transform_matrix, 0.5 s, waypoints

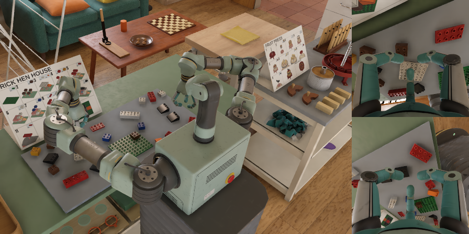R 402 -315 953, 0 0 -100, -59 81 0, 32, tips 0 -24 133, 21 12 133, -20 12 132. L 621 141 908, -1 0 -100, 19 -98 0, 32, tips 0 24 133, 21 -12 132, -21 -12 132. Base. Camera -451 627 1965, 53 -55 -65, -69 -73 6
right matrix: -0.807 -0.590 0.002 0.402 -0.590 0.807 0.000 -0.315 -0.002 -0.001 -1.000 0.953; gripper: 0.032; thumb: 0.000 -0.024 0.133; index: 0.021 0.012 0.133; middle: -0.020 0.012 0.132
left matrix: 0.982 0.187 -0.006 0.621 0.187 -0.982 -0.002 0.141 -0.006 0.001 -1.000 0.908; gripper: 0.032; thumb: 0.000 0.024 0.133; index: 0.021 -0.012 0.132; middle: -0.021 -0.012 0.132
base: 0.000 0.000 0.000

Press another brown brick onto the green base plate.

right matrix: -0.807 -0.590 0.001 0.402 -0.590 0.807 0.001 -0.316 -0.002 0.000 -1.000 0.953; thumb: 0.000 -0.023 0.132; index: 0.021 0.012 0.132
left matrix: 0.990 0.143 -0.001 0.637 0.143 -0.990 0.004 0.160 0.000 -0.004 -1.000 0.895; index: 0.020 -0.012 0.132; middle: -0.020 -0.012 0.132
